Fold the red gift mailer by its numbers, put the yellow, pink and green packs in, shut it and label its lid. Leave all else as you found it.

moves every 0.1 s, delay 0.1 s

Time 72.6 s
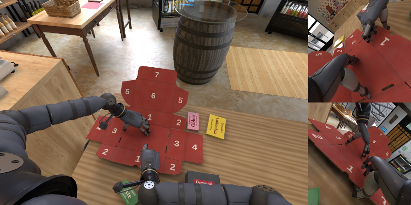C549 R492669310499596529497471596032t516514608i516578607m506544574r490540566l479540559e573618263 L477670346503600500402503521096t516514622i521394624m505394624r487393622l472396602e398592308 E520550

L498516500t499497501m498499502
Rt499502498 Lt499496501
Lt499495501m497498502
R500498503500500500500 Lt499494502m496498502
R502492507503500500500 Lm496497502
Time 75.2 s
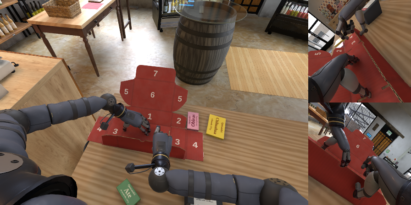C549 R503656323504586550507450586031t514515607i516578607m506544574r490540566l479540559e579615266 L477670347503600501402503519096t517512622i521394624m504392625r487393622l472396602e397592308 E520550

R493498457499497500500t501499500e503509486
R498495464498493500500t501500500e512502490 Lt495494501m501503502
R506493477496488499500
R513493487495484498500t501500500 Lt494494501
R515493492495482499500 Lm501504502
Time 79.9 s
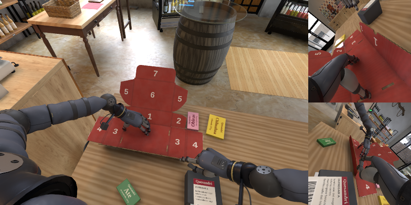C549 R540647295481597515423476559000t533579594i529610621m505540564r490537559l478538555e630561251 L477670347503600501402503519096t516513622i521394624m504393625r487393622l472396602e397592308 E520550

Rt499499500 Lm501508503
hold
hold
hold
hold
hold
hold
Lm500509502
Lt496493501
hold
hold
Lm501509503
hold
hold
hold
hold
hold
Lm501510503
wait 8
Lm500510502
hold
hold
hold
hold
Lm501510503
hold
hold
hold
hold
hold
R501504508498493498500
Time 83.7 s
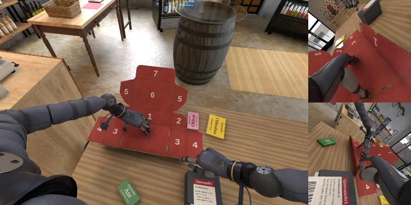C549 R540647295481597515423476559000t532578594i529610621m505540564r490537559l478538555e630561251 L477670347504600501402503519096t516514622i521394624m504393625r487393622l472396602e398592308 E520550

R502507514497487496500
R503508517497484495500 Lm501511502
R503510515497484495500 Lm501511502
R502519512497488496500
R501529511498492497500 Lm501511503
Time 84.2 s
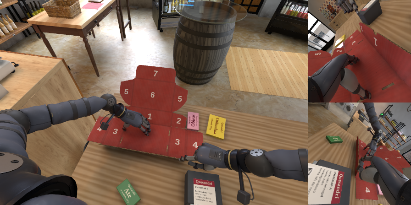C549 R541651300486599508410484539000t532578594i529610621m505540564r490537559l478538555e622553266 L477670347503600501402503519096t516514622i521394624m504393625r487393622l472396602e398592308 E520550

R501530515
R502523522
R501509528499502499500
R498497533499504499500
R490492533499506500500
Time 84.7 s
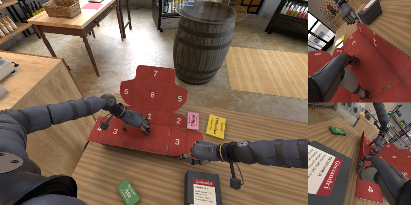C549 R542661310488599505408487537000t532578594i529609621m505540564r490537559l478538555e615558274 L477670347504600501402503519096t516514622i521394624m504394625r487393622l472396602e397592308 E520550

R482493529497507500500
R474494522495506499500
R468495514493503498500i499503499
R465496505491499496500
R466499498490496493500i499504499
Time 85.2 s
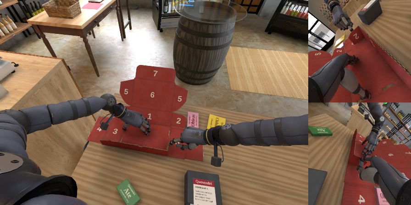C549 R529657320490599498411492545000t532578594i528607622m505540564r490537559l478538555e598551288 L477670347504600501402503519096t516514622i521394624m504394625r487393622l472396602e397592308 E520550

R468504491491493491500i500504499
R472507487492492492500e453487519
R484505491495495495500i501502499 Lm500511503
R498502500499499499500
R515498511504504504500 Lt495493501
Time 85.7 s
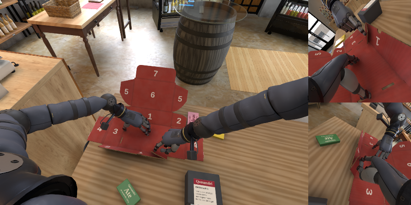C549 R517658315503599485407508536000t532578594i528612621m505540564r490537559l478538555e580544297 L478670347504600501402503519096t516513622i521394624m504393625r487393622l472396602e398592308 E520550

R530496518508507509500i501500500
R542500516511505511500i501499501
R548506512512502511500i501498501
R549510512511503510500i500498501 Lm501511503
R548513515509507509500
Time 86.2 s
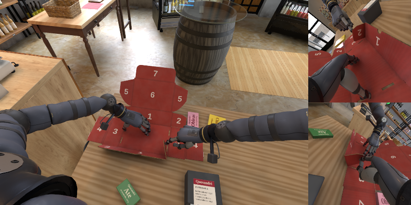C549 R535658322486599503410486542000t532578594i529611621m505540564r490537559l478538555e612560277 L477670347504600501402503519096t516514622i521394624m504394625r487393622l472396602e397592308 E520550

R547514517507509509500
R546514519506509508500
R538511529504507505500
R526508540502505502500
R517505548501503501500
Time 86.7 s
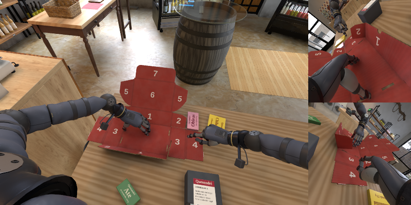C549 R558664334474595517420469552000t532578594i529610622m505540564r490537559l478538555e619577264 L477670347504600501402504519096t515513622i521394624m504394626r487393622l472396602e397592308 E520550

R514505549500502500500 Lm501510502
R512505547500504500500
R508506544500505500500
R499507537500506500500 Lt496493501
R489507529500506499500
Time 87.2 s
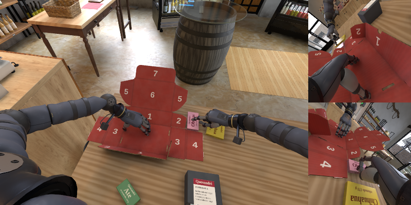C549 R564666357474595519424468557000t532578594i529610622m505540564r490537559l478538555e605583276 L477670347504600501402503519096t515513622i521394624m504394625r487393622l472396602e397592308 E520550

R478506517500506499500
R471504505 Lm501510502
R476503487500502500500
R485501474 Lm501509502
R490496469499500499500
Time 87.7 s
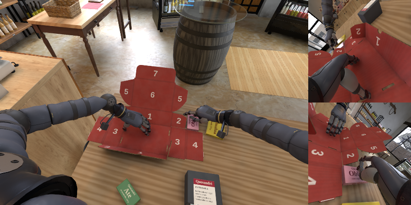C549 R553667358477595521428469562000t532578594i528610622m505540564r490537559l478538555e606583275 L478670347503600501402503519096t515513622i521394624m504394625r487393622l472396602e398592308 E520550

R487490470497498498500i502499500
R481487473495500496500i503498501
R476483481495504494500i502499500 Lm501509503
R471483488494506493500i502499500
R468486494493508494500 Lt496493501
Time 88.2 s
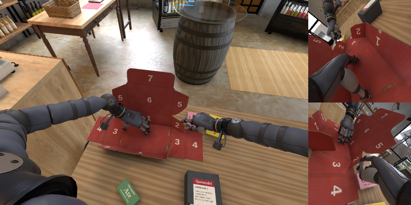C549 R544660343483597516429477567000t532578594i528609622m505540564r490537559l478538555e610566278 L477670347503600501402503519096t515513622i521394624m504394625r487393622l472396602e397592308 E520550

R466491503493509495500
R465496511495510495500i501502499
R466502518496513496500i501503499
R469508521496515498500
R473515521498516499500i501504498 Lt497493501
